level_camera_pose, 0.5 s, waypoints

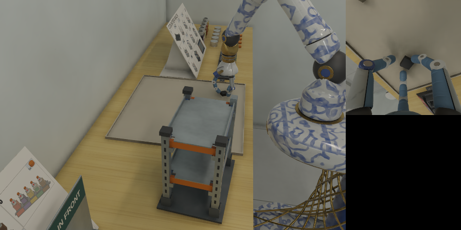R 234 717 1287, 0 100 0, -34 0 94, 40, tips 0 -28 146, 24 14 147, -24 14 147. Base. Camera 749, 0 55 84, 100 0 0
R558679572500600500466500594040t500500500i500500500m500500500 B500500500

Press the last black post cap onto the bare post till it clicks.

R558681572500600501466499594028i490495500m509495501
